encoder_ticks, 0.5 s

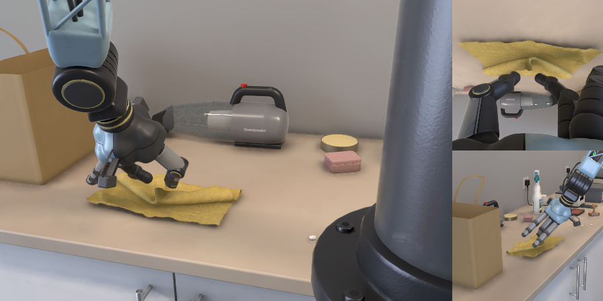R joints -90 58 -22 97 -41 21 21, 407 676 66, 56 7 -83, -11 99 0, 29, tips 0 -27 176, 30 122 159, 0 25 178, -30 125 157. Torso joints 690. Camera -197 211 424, 82 43 -38, 46 -89 -3
1022,2703,1792,3157,1577,2289,2288,29,0,-27,176,30,122,159,0,25,178,-30,125,157,690

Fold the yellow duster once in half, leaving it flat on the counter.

1257,2654,1987,3070,1782,2393,1955,28,0,-27,176,30,125,156,0,25,178,-30,124,157,691
